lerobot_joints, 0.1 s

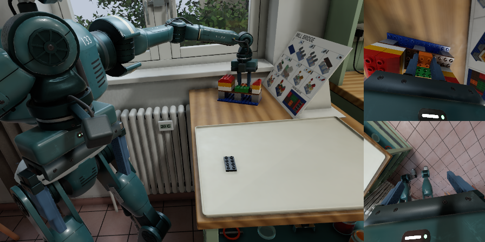R joints 79 44 -58 119 -85 115 -106, 376 -180 1075, 0 0 -100, 0 -100 0, 110. L joints 79 92 -95 61 -83 75 62, 300 716 919, 2 3 -100, 100 7 2, 30. Torso joints 418. Base. Camera 636 -314 1315, -50 73 -47, 84 53 -9
{"right_j1.pos": 78.8, "right_j2.pos": 44.5, "right_j3.pos": -58.4, "right_j4.pos": 119.4, "right_j5.pos": -85.3, "right_j6.pos": 114.5, "right_j7.pos": -106.3, "right_grip.pos": 100, "left_j1.pos": 79.5, "left_j2.pos": 92.0, "left_j3.pos": -94.6, "left_j4.pos": 60.6, "left_j5.pos": -82.7, "left_j6.pos": 75.3, "left_j7.pos": 61.7, "left_grip.pos": 28, "t1.pos": 417.7, "forward.pos": 0.0, "left.pos": 0.0, "turn_left.pos": 0.0}

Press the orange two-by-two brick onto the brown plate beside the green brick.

{"right_j1.pos": 78.8, "right_j2.pos": 44.4, "right_j3.pos": -58.4, "right_j4.pos": 119.3, "right_j5.pos": -85.4, "right_j6.pos": 114.5, "right_j7.pos": -106.3, "right_grip.pos": 100, "left_j1.pos": 79.3, "left_j2.pos": 91.8, "left_j3.pos": -94.6, "left_j4.pos": 60.7, "left_j5.pos": -82.6, "left_j6.pos": 75.6, "left_j7.pos": 61.4, "left_grip.pos": 1, "t1.pos": 417.4, "forward.pos": -0.1, "left.pos": 0.1, "turn_left.pos": 0.0}
